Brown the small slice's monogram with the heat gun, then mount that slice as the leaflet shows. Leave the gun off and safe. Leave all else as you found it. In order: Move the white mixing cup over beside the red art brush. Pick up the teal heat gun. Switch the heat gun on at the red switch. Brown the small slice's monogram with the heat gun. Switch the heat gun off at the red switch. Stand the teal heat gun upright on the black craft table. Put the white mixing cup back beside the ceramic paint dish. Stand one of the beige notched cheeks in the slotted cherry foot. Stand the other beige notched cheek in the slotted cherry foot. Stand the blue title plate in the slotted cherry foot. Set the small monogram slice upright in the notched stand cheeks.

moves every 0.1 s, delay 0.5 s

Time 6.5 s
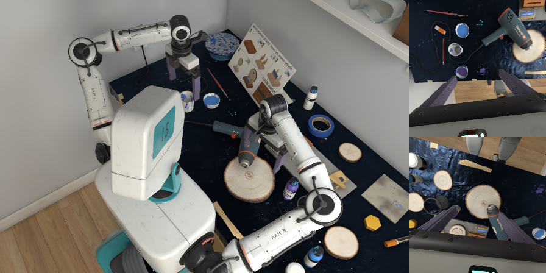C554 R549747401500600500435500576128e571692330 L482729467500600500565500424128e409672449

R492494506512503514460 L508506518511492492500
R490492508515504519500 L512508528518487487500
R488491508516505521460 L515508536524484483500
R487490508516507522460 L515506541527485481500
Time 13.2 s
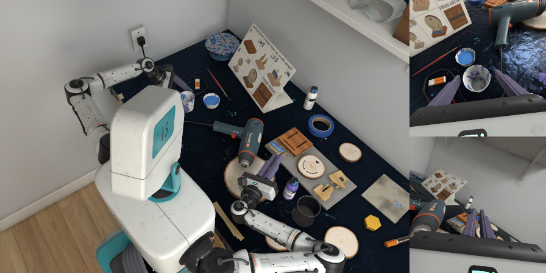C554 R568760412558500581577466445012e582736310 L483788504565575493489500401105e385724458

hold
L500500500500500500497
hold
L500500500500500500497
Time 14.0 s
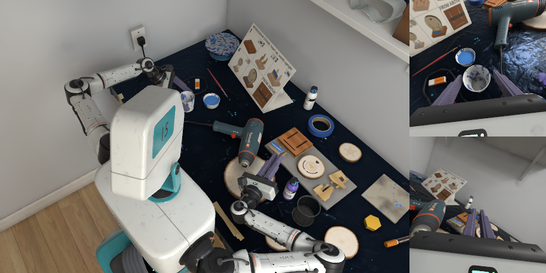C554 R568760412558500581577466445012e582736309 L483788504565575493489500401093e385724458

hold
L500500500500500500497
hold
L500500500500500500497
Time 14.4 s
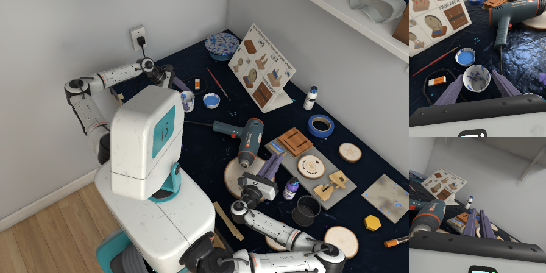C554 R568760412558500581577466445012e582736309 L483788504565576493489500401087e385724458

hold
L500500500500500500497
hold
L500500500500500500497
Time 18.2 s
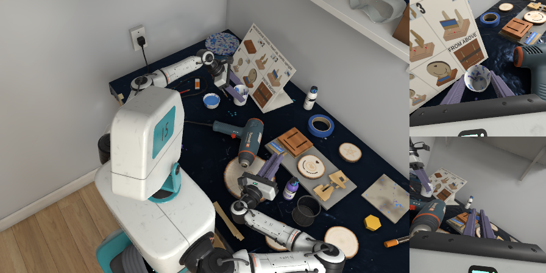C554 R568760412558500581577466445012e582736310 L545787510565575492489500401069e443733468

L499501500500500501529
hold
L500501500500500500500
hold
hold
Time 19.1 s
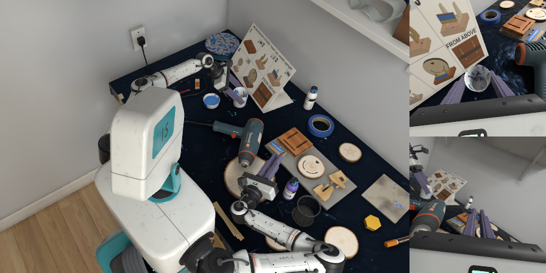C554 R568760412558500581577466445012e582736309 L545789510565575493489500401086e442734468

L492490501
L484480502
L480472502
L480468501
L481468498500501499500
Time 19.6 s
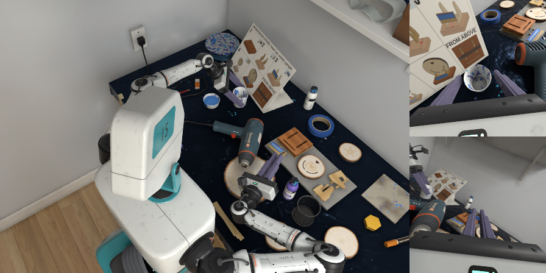C554 R568760412558500581577466445012e582736309 L545789510565575493489500401098e442734468

L480472492500503498500
L475486476499508496500
L470500460499511493500
L466508451500513491500
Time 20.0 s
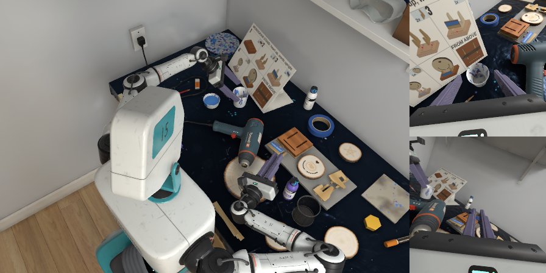C554 R568760412558500581577466445012e582736309 L537777511565575493489500401098e433729470

L464508448500514490500
L466508450499514490500
L470508455499512491500
L481510465500509493500
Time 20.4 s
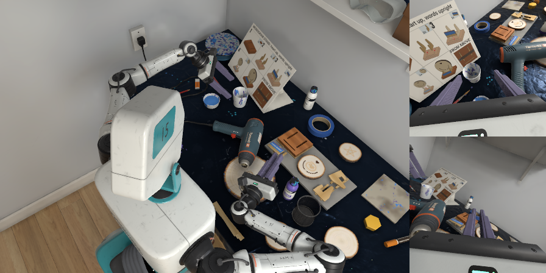C554 R568760412558500581577466445012e582736309 L526771501569571486480501402098e417729470

L492513475500506495500
L504519484499504498500
L512523490
L514520494
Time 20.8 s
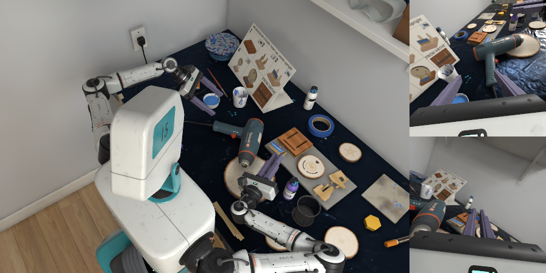C554 R568760412558500582577466445012e582736309 L513774483574562475464505407098e399730465

L510515496
L505508498
L502503499
hold
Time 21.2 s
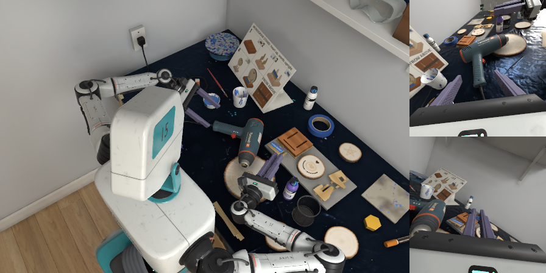C554 R568760412558500581577466445012e582736309 L512781472575558469457507410098e394731462

L500500500
hold
hold
L507506497500500500472
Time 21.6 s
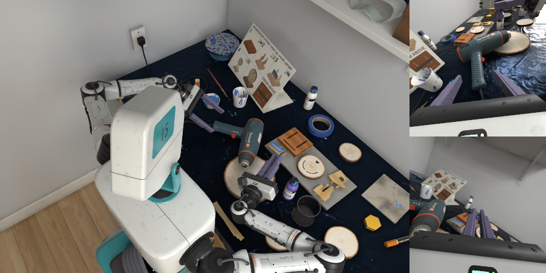C554 R568760412558500581577466445012e582736309 L515786471575558469457507410098e396733463

L514512494500500499500
L516514493
L516512494e513506504
L515511494e513504504
L514510495
L512509495
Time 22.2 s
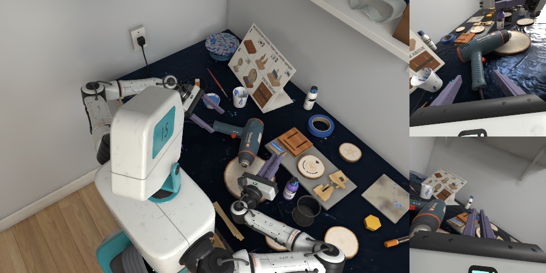C554 R568760412558500581577466445012e582736309 L517787470575558468457507410096e398734464

L509507496
L505504497
hold
hold
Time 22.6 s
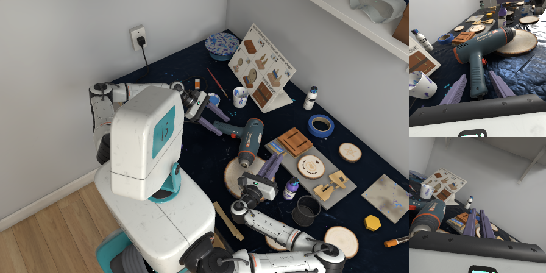C554 R568760412558500581577466445012e582736309 L524793467576557468457507410070e404737465

L500500500
L500500500500500500460
L500500500500500500460
L500500500500500500460
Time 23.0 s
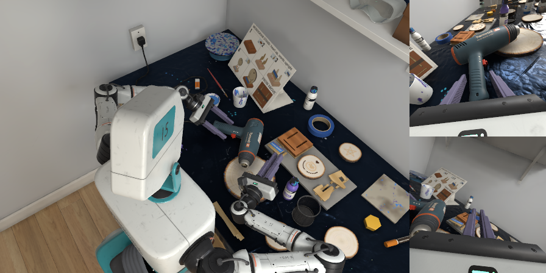C554 R568760412558500581577466445012e582736310 L527795466576557468457507410070e406738466

L500500500500500500460
L500500500500500500460
L500500500500500500490
L500499500500500500490
L500493500500500500490
L500486500
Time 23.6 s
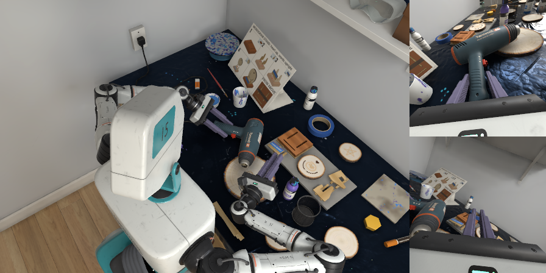C554 R568760412558500581577466445012e582736310 L527795466576557469457508410043e406738466

L501481500
L500479501
L499476502498500498500
L498471503
L496466505498500497500
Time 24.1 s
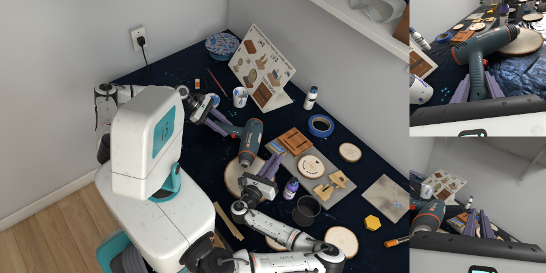C554 R568760412558500581577466445012e582736309 L527793466575558469457508410043e406737466

L494460508
L493459510
L494462510
L496472507
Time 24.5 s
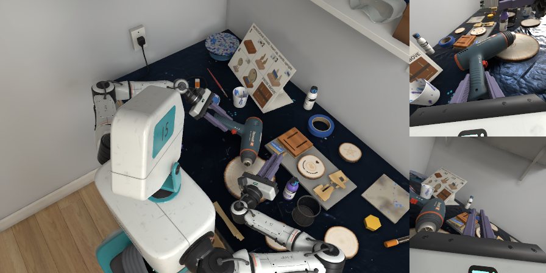C554 R568760412558500581577466445012e582736309 L526784467575558469457507410042e404734466

L497481504
L499490501
hold
hold
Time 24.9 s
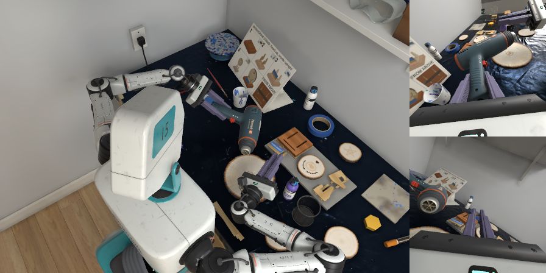C554 R568760412558500581577466445012e582736309 L523768471575558468457507410042e402729466

hold
hold
L498494506506499495500
L496490512513498492500
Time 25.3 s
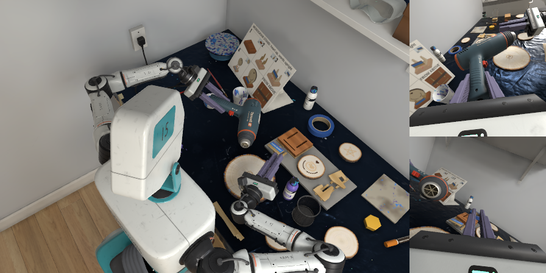C554 R568760412558500581577466445012e582736309 L523763472576557469457507410042e402728466

L496487514516497490500
L498487512517498489500
L501486511517498489500
L503486509517499488500
L506486506517500488500
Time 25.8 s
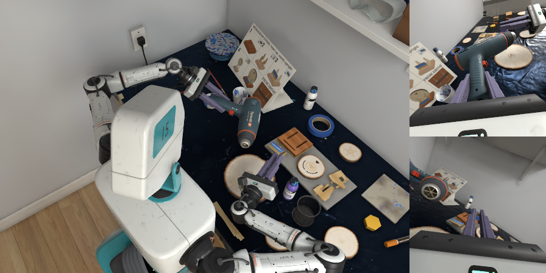C554 R568760412558500581577466445012e582736310 L522761475579556476459519411042e398728465

L508487504517499488500
L512486501517500487500
L514486498517501486500
L516487496517501486500
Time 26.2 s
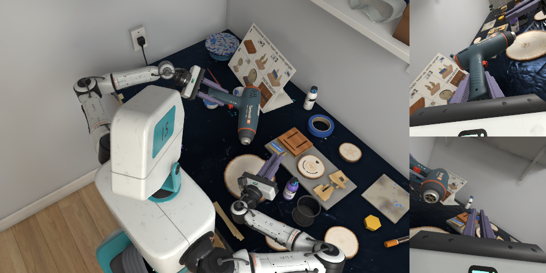C554 R568760412558500581577466445012e582736309 L522756480588548493467548419042e391726461

L518487494516501486500
L519487490514502486500e510502505
L519489488513502487500e514497507
L521489490515500486500e518501509
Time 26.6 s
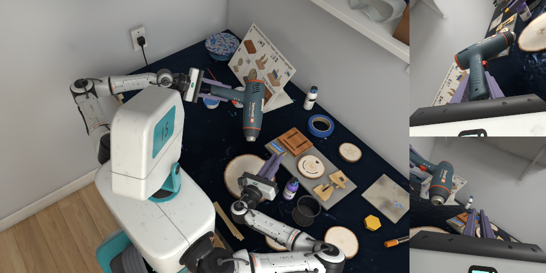C554 R568760412558500581577466445012e582736309 L527751481595532504479573436042e390726461

L527486481517503483500e523510510
L528488476516504484500e528514510
L527492479515503484500e530517509
L528493478514503483500e534522507
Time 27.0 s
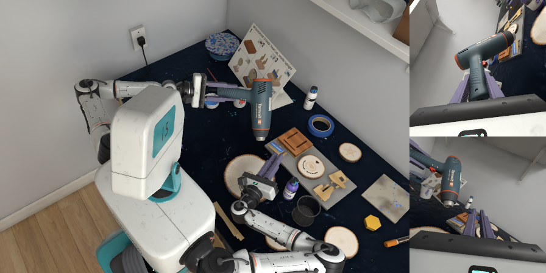C554 R568760412558500581577466445012e582736310 L533748479599514509492588453042e393728462

L529495476513502483500e538523505
R500500506 L529496476513502483500e541522503
R500500516 L529498474512503484500e542522500
R499499527 L526504475509502487500e538522496
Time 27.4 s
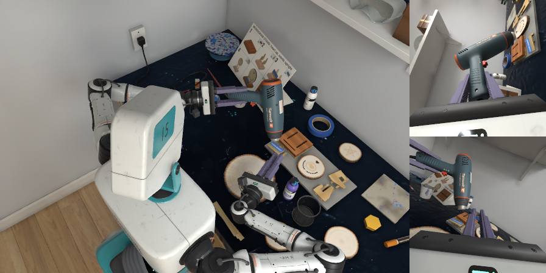C554 R568760412558500581577466445012e582736310 L545744471599489504512597477042e406733467

R499499535 L521509477505501491500e530519494
R499500537 L514513483502500495500e520515494
R499500535 L507514491500500498500e510511495
R499500528 L502510497
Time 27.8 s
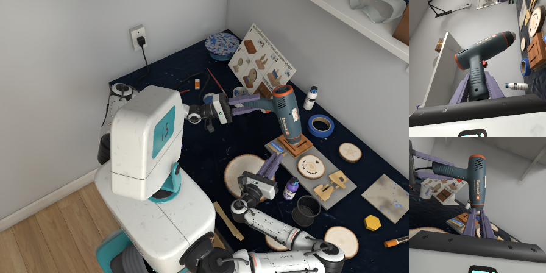C554 R568760415558500581577466445012e582736312 L558744460594465495534594496042e424743468

R499500519
R499500510
L499498500
R500500500 L499498500
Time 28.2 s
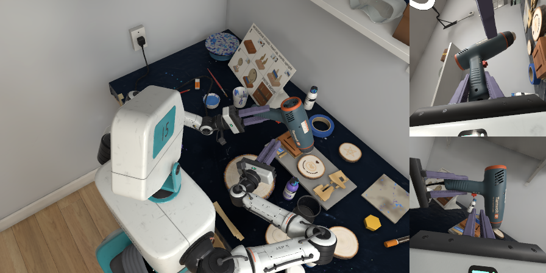C554 R568760429558500581576466445012e579737322 L565749453591459493541591501042e433749466

hold
hold
hold
hold
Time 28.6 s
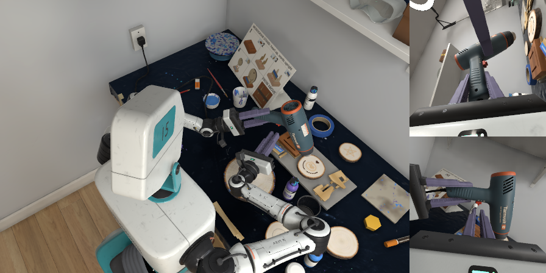C554 R568760436558500581577466445012e577737329 L565751453591460492541591501042e434750465

L500497500500500498500
R500499500
L499497500
L499497500
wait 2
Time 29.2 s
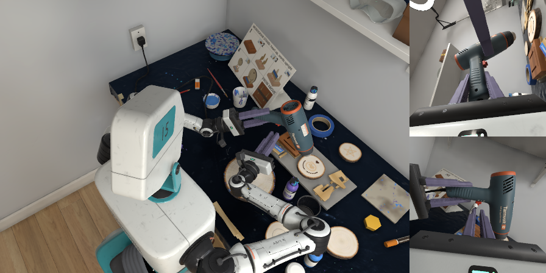C554 R568761436558500581577466445012e577737328 L565751453591460492541591501042e434750465

R504500506 L501498499
R508500512499500500500
R509500514
R508500513
R507500512
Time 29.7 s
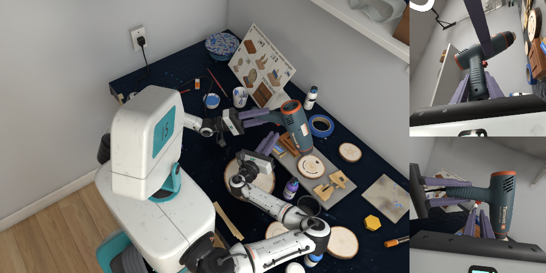C554 R568760436558500581577466445012e577737328 L565751453591460492541591502042e434750465

R506499510
R503496505
R501494501
R503494498
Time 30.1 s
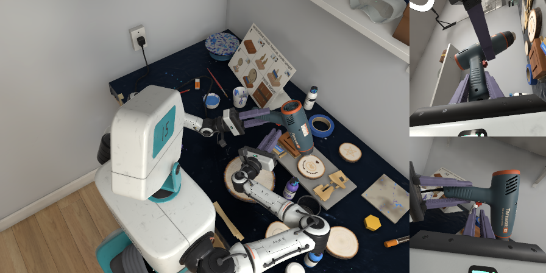C554 R572760441558501581577466446012e576736331 L565751452591460492541591502042e434750465

R507495495
R508495494
R510495493
R505499496
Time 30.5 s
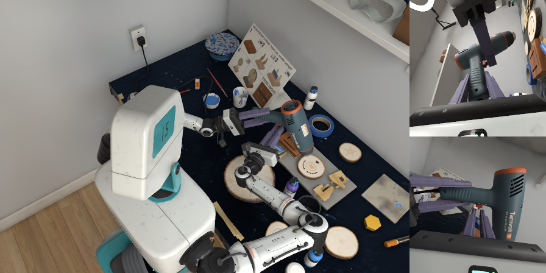C554 R574760445558501581577466446012e576736331 L565751452591460492541591502042e434750465

R502502499e500498501
hold
hold
hold
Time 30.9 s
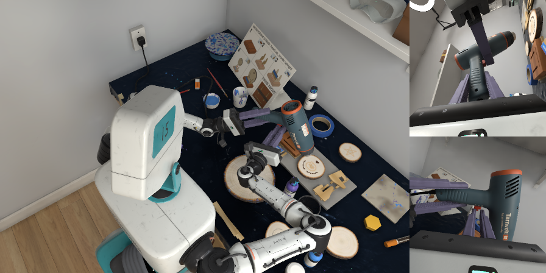C554 R576758443558501582577466446012e578734328 L565751452591459492541591501042e434750465

R496502494
R492503487
R490502483
R487501481
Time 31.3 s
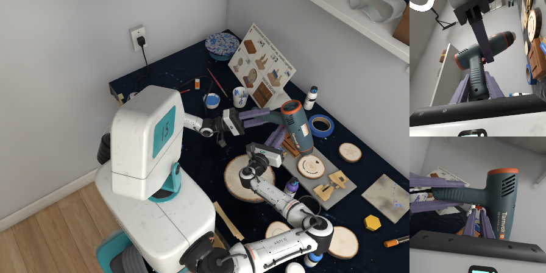C554 R577758442558501581577466446012e578734328 L565751453591460492541591502042e434750465

R485500478
R484499477
R487499481
R491500486
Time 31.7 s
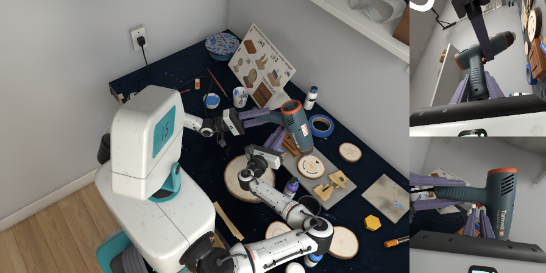C554 R575759439558501581577466446012e578734326 L565751453591460492541591502042e434750465

R495500493 L499498500
R498500498
L498498500
L498498499
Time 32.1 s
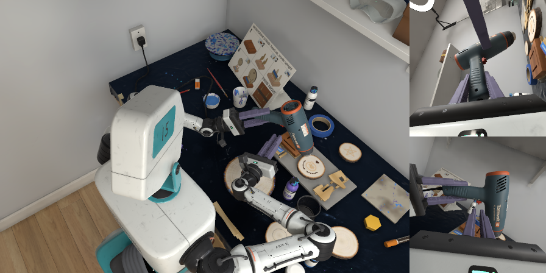C554 R568759429558501582577466446012e579736323 L565751452591460492541591502042e434750465

L498498498
L499498498
L500498498
L501498497
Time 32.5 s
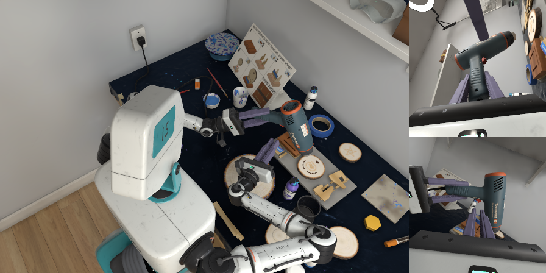C554 R567759427558501581577466446012e579737322 L565751453591460492541591502042e434750465

L501498497
L502498497
L502498498
L503498500
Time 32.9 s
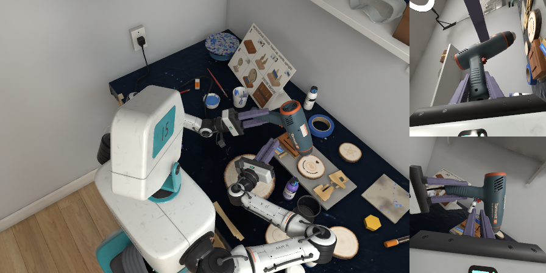C554 R567759427558501581577466446012e579737322 L564751452591460492541591502042e433750465

L503498501
L503497501
L502497502
L502497502
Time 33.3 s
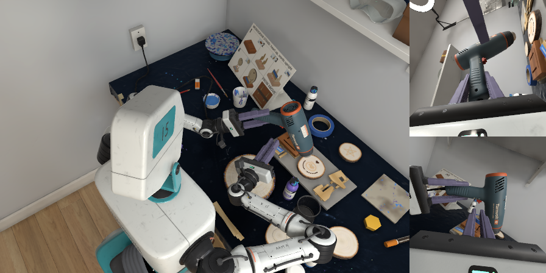C554 R567759427558501581577466446012e579737322 L565751451591460492541591502042e434751465

L501498502
L500498503
L500498504
L500498504
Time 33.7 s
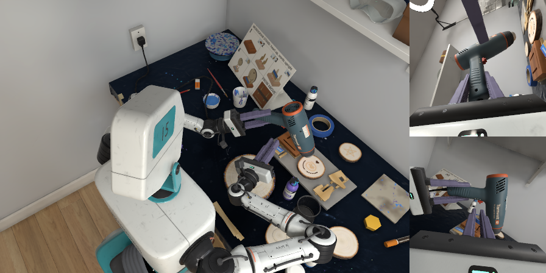C554 R567759427558501581577466446012e579737322 L566751451591460492541591502042e435751465

L499498502
L498498502
L497498502
L497498502
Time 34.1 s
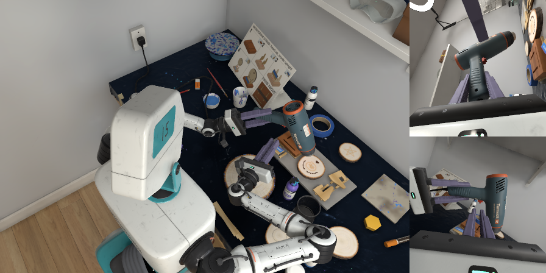C554 R567759427558501581577466446012e579737322 L567751452591460492541591502042e435751465

L497498501
L496498500
L496498499
L497498499
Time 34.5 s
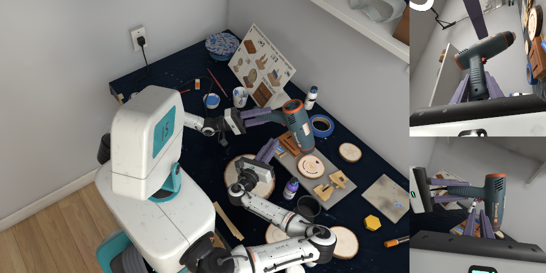C554 R567759427558501581577466446012e579737322 L566751454591460492541591502042e435750465

L497497499
L497497498
L498498497
L499498497
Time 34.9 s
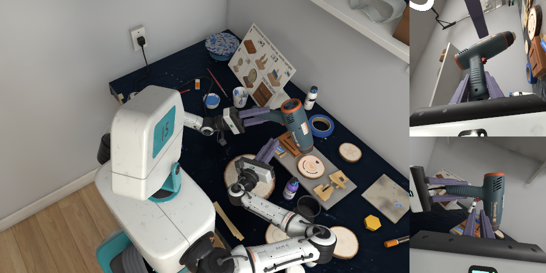C554 R567759427558501581577466446012e579737322 L565751454591460492541591502042e434750465

L499498497
L499498497
L500498497
L501498497
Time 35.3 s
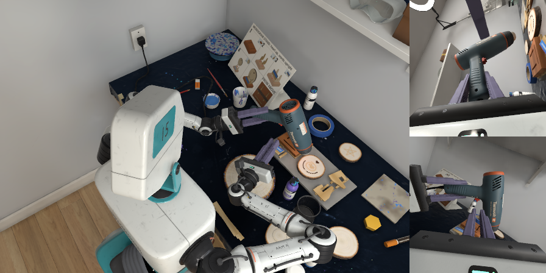C554 R567759427558501581577466446012e579737322 L563751453591460492541591502042e432750465

L502498496
L502498497
L502497498499501498500
L503498498
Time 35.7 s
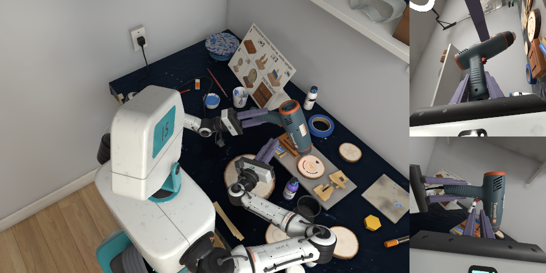C554 R567759427558501581577466446012e579737322 L563751452591460492541591502042e432750465

L504498499
L503498500
L502498501
L503498501
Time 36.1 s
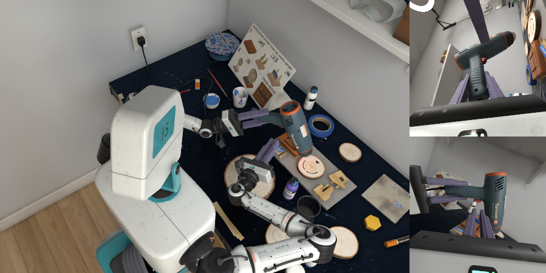C554 R567759427558501581577466446012e579737322 L564751451591460492541591502042e433751465

L503498502
L502497502
L501497503
L500498503
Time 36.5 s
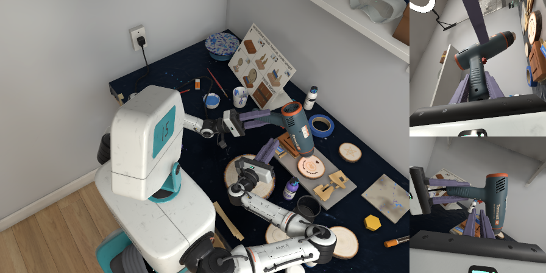C554 R567759427558501581577466446012e579737322 L565751451591459491541591501042e435751465

L500498503
L499498503
L499498503
L498498502
